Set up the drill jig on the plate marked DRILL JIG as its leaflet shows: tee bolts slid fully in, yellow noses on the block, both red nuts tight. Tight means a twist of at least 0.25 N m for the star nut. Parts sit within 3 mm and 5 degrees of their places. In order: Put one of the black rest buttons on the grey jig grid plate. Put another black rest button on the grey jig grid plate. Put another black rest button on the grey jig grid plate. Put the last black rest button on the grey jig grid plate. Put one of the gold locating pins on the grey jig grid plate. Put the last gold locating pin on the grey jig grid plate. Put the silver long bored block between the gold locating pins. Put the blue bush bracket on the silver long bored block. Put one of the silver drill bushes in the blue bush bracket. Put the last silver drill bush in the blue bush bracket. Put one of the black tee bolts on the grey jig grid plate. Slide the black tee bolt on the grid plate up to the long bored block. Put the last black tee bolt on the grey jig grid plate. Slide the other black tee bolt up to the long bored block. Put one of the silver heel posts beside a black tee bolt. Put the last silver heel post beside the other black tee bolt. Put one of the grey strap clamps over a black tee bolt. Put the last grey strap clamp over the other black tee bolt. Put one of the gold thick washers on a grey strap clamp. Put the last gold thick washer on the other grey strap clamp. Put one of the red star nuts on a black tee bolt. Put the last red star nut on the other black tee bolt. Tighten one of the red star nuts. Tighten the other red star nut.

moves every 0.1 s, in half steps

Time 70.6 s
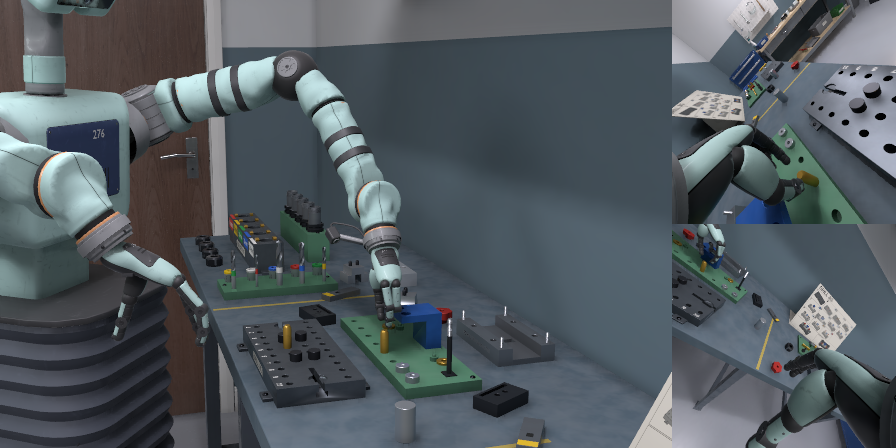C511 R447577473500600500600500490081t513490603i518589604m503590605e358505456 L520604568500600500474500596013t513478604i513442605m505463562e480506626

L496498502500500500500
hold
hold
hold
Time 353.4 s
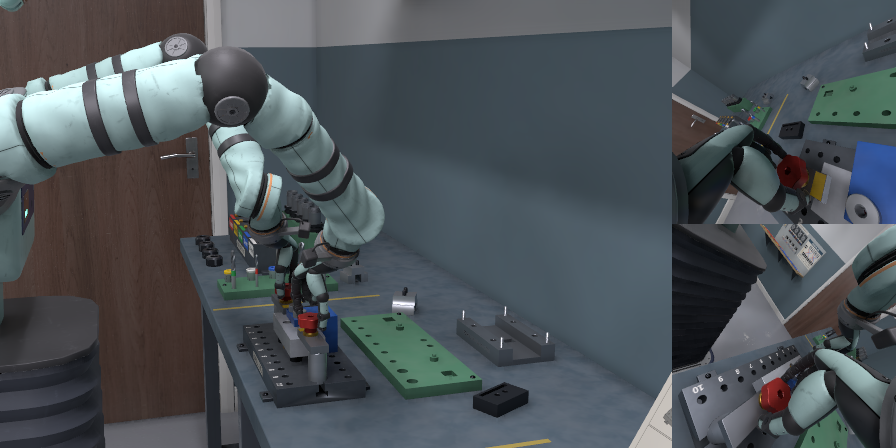C511 R490595542501600501439500579031t513509605i513569606m506536562e467507482 L478595585500600500480500402031t513491604i512431605m505463562e434499598

R497498504498492501500
R496496505 L495498503
hold
hold
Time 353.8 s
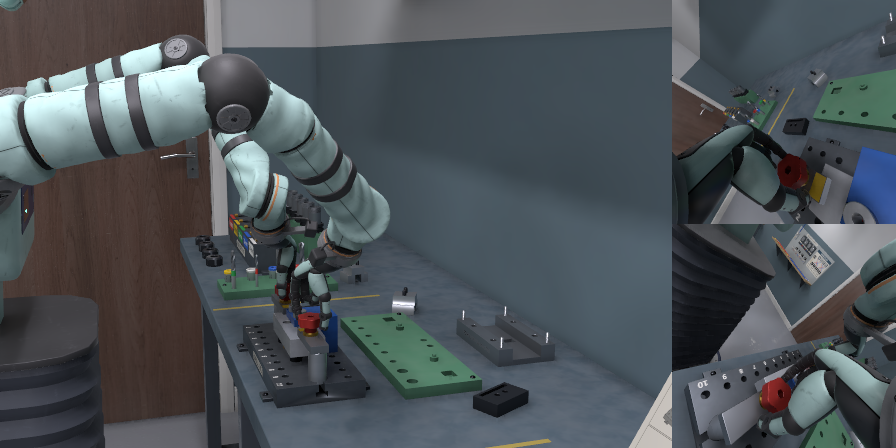C511 R490595543500600500436500577031t513509605i513569606m506536562e468508483 L478595585500600500485500401031t513491604i512431605m505463562e434499597

Rt500503500i500498500 Lt499497500i500503500
R496496497t500505500i500495500 Lt499495500i500505500
Rt500505500 Lt500495500
Rt500504500i500495500 Lt500495500i500505500
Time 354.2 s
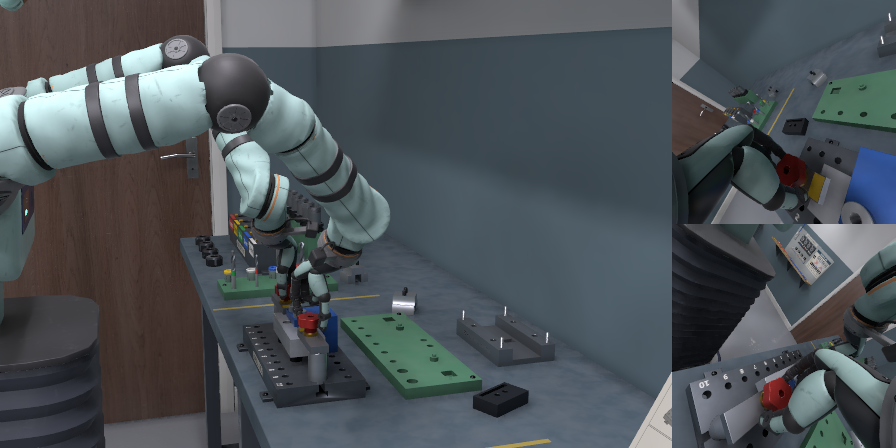C511 R490595542500600500436500577025t513513605i513565606m506536562e468507483 L478595585499600500484500401025t512487604i512435605m505463562e434499597

Rt500504500i500493500 Lt500496500i500505500
R498498501500502500500t500504500 L498496501500504500500t500496500i500506500
R498498501500518500500t500504500i500493500 L498498501500518500500t500496500i501500500
R497496499500538500500t499501500i500495499 L497498499499538498500t501500500i500502500
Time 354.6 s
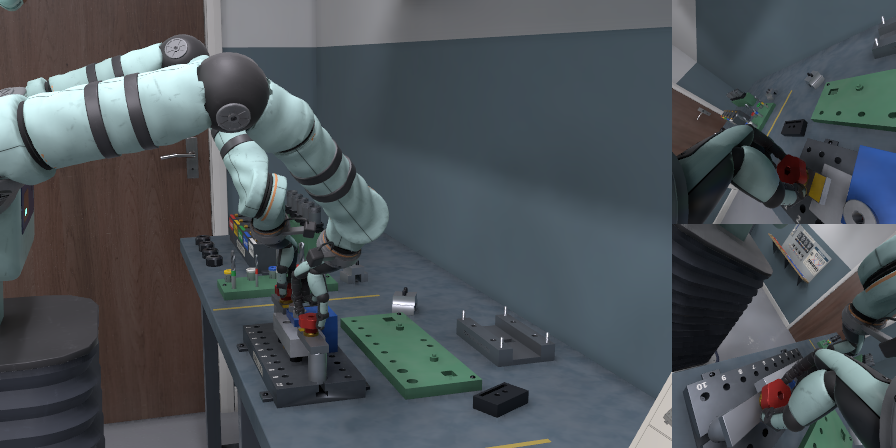C511 R490595543500600500441500581020t513516605i513561606m506536562e467507482 L478595585499600500478500402020t513483605i512438606m506463562e434499598

R497496499500560500500t500506499i501491498m500500499 L497496499499562498500t500496499i501507499m500500499
R498498501499578498500t502511498i502487497m500500497 L498496501500580500500t499491498i501513497m500500497
R497498499499586498500t503513497i502486496 L496498502500586500500t499488498i502515497
R497496499502590499500m500500497 L495498503500588500500t498488498m500500497e479498572
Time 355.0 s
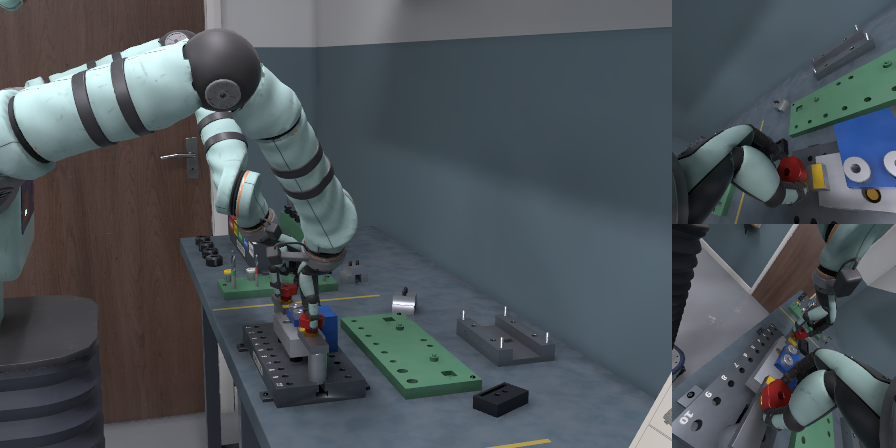C511 R490595543500600499491501600018t512517604i513560606m506536560e465500476 L478595585500600500430500429019t515483604i512440605m506463560e431497609

R497496499502590499500m500500497 L496498502500588500500t497487497m500500497
R497496499500588500500 L496498502499588498500
R497496499498588501500m500500497 L495498503497590499500t496488497m500500497
R498496501499588498500e493486539 L497498504498590501500e469508561
